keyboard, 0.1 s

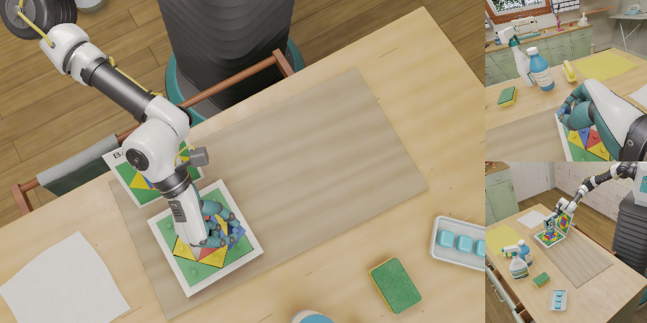R -20 844 86, 70 71 -9, -13 0 -99, 1, tips 16 33 124, 16 56 125, 6 44 68, -10 42 60, -21 40 55. Base. Camera 1850, 0 97 25, 100 0 0

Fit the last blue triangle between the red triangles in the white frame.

> a7 f2 s1 q3 x1 thumb 0 1 -1
